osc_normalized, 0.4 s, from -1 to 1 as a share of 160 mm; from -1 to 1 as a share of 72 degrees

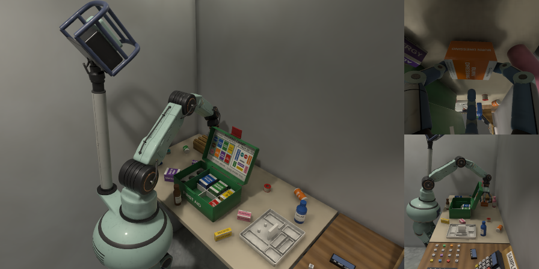R 539 94 66, -8 -41 -91, 77 -61 21, 77, tips 0 -53 147, 41 25 147, -33 19 146. Base. Camera -372 -780 962, 57 64 -51, 75 -67 -1

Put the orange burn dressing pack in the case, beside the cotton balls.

[-0.196, 0.276, 0.294, 0.007, -0.002, 0.073, 0.15, 0.000, 0.044, -0.006, -0.049, -0.029, -0.010, 0.054, -0.028, -0.013, 0.000, 0.000, 0.000]
